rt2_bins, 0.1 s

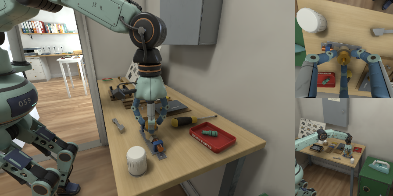R 622 -220 64, 0 -1 -100, -2 100 -1, 42, tips 0 -29 146, 25 15 147, -25 15 146. Camera 622 -576 296, -2 92 -38, 100 1 -3

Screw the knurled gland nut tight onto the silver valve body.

0 128 128 128 128 128 128 197 128 129 128 127 128 128 128 128 128
